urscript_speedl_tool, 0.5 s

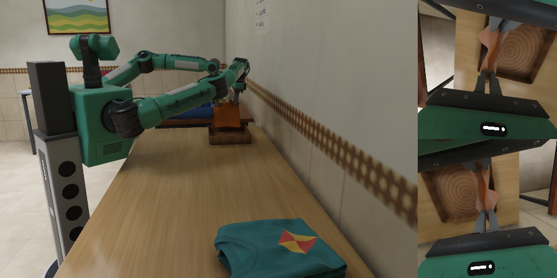R 141 312 1704, -10 98 14, -6 -15 99, 8. L 41 316 1701, 9 99 14, 6 14 -99, 10. Base. Camera 497, -1 29 96, 100 2 0

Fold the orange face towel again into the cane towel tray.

speedl(in_tool([-0.006, -0.006, 0.029, -0.32, -0.01, -0.01]), a=5) # right
rq_move(245) # right
speedl(in_tool([0.002, 0.002, 0.028, 0.30, 0.01, 0.07]), a=5) # left
rq_move(243) # left
set_base([0.000, 0.000, 0.000])
